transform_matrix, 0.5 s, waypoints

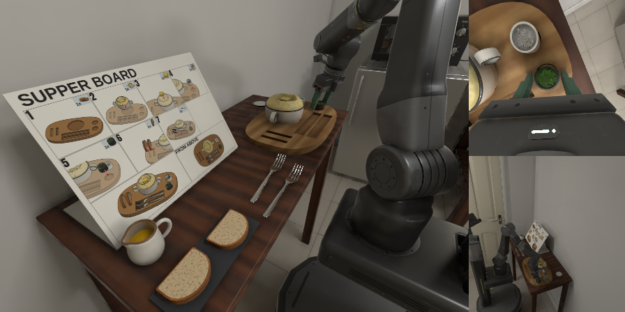R 369 -367 41, 24 -9 -97, -34 -94 0, 58. Base. Camera 122 530 365, 50 -67 -54, -81 -59 -2
matrix: 0.908 -0.343 0.242 0.369 -0.332 -0.939 -0.085 -0.367 0.257 -0.003 -0.966 0.041; gripper: 0.058
base: 0.000 0.000 0.000

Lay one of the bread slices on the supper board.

matrix: 0.943 -0.242 0.227 0.359 -0.228 -0.970 -0.087 -0.353 0.242 0.030 -0.970 0.081
